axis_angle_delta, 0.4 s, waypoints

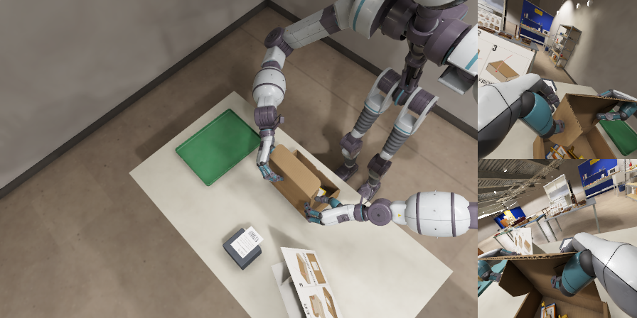R 646 -77 972, -3 83 -56, 100 4 2, 9, tips 22 42 151, 29 71 153, 6 72 153. L 645 96 977, -5 -82 -58, -100 7 -1, 28, tips 20 -35 153, 30 -84 155, 6 -84 154. Base. Camera 1093 352 2291, -25 -41 -88, -74 67 -10

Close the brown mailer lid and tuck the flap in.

right position: -0.3 -0.8 0.0; rotation: 0.27 0.82 -0.51 0.8; gripper: 1.7; thumb: 0.0 -0.5 0.0; index: 0.0 0.4 0.0; middle: 0.0 0.5 0.0
left position: -0.3 0.7 0.0; rotation: -0.02 0.86 0.51 0.5; gripper: 5.6; thumb: 0.2 2.0 -0.1; index: 0.0 -0.7 0.0; middle: 0.0 -0.7 0.0
base: 0.0 0.0 0.0
